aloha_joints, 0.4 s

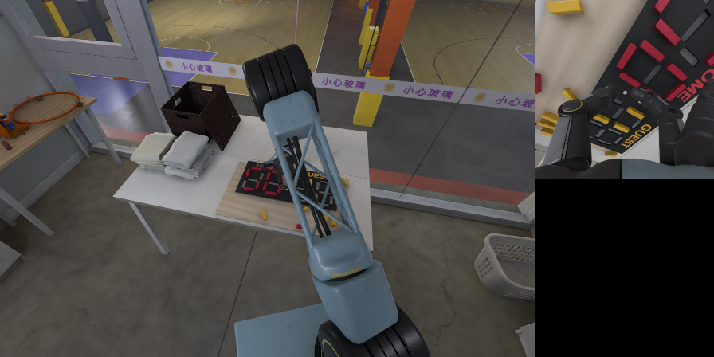R joints -13 50 -21 98 28 36 -31, 758 -25 83, 1 0 -100, 99 13 1, 21, tips 0 -23 176, 30 125 157, 0 21 178, -30 125 157. Torso joints 424. Camera 18 188 929, 67 -13 -73, -19 -98 0
[-0.232, 0.879, -0.371, 1.707, 0.486, 0.636, -0.536, 0.14, 0.000, -0.023, 0.176, 0.030, 0.125, 0.157, 0.000, 0.021, 0.178, -0.030, 0.125, 0.157, 0.424]

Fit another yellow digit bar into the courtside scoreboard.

[-0.093, 0.770, -0.267, 1.938, 0.403, 0.482, -0.868, 0.14, 0.000, -0.023, 0.176, 0.030, 0.125, 0.157, 0.000, 0.021, 0.178, -0.030, 0.125, 0.157, 0.423]
